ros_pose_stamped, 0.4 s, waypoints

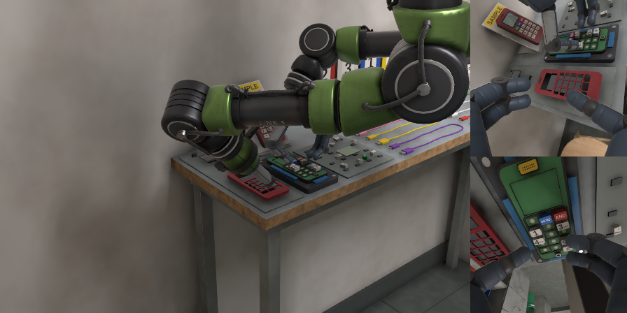R 392 86 35, -21 3 -98, -21 -98 2, 39, tips 0 -29 130, 12 27 131, -12 28 131. L 397 222 83, 55 -66 -52, -80 -24 -54, 40, tips 0 29 130, 12 -28 131, -12 -28 131. Base. Camera -349 811 534, 72 -54 -42, -61 -79 -3
right_pose: {position: {x: 0.3921, y: 0.0860, z: 0.0352}, orientation: {x: -0.988, y: 0.106, z: 0.108, w: 0.001}}
right_gripper: {position: 0.0393}
right_thumb: {thumb_x: 0.0000, thumb_y: -0.0290, thumb_z: 0.1298}
right_index: {index_x: 0.0115, index_y: 0.0273, index_z: 0.1306}
right_middle: {middle_x: -0.0115, middle_y: 0.0275, middle_z: 0.1306}
left_pose: {position: {x: 0.3969, y: 0.2215, z: 0.0832}, orientation: {x: 0.616, y: -0.615, z: 0.490, w: 0.047}}
left_gripper: {position: 0.0403}
left_thumb: {thumb_x: 0.0000, thumb_y: 0.0294, thumb_z: 0.1299}
left_index: {index_x: 0.0115, index_y: -0.0283, index_z: 0.1308}
left_middle: {middle_x: -0.0115, middle_y: -0.0278, middle_z: 0.1308}
base: {forward: 0.0000, left: 0.0000, turn_left: 0.000}

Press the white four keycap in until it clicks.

right_pose: {position: {x: 0.3916, y: 0.0719, z: 0.0398}, orientation: {x: -0.994, y: 0.106, z: 0.001, w: 0.001}}
right_gripper: {position: 0.0399}
right_thumb: {thumb_x: 0.0000, thumb_y: -0.0293, thumb_z: 0.1298}
right_index: {index_x: 0.0115, index_y: 0.0270, index_z: 0.1306}
right_middle: {middle_x: -0.0115, middle_y: 0.0284, middle_z: 0.1302}
left_pose: {position: {x: 0.3958, y: 0.2210, z: 0.0839}, orientation: {x: 0.616, y: -0.615, z: 0.489, w: 0.047}}
left_thumb: {thumb_x: 0.0000, thumb_y: 0.0297, thumb_z: 0.1300}
left_index: {index_x: 0.0115, index_y: -0.0284, index_z: 0.1308}
left_middle: {middle_x: -0.0115, middle_y: -0.0276, middle_z: 0.1311}
base: {forward: 0.0000, left: -0.0001, turn_left: 0.000}
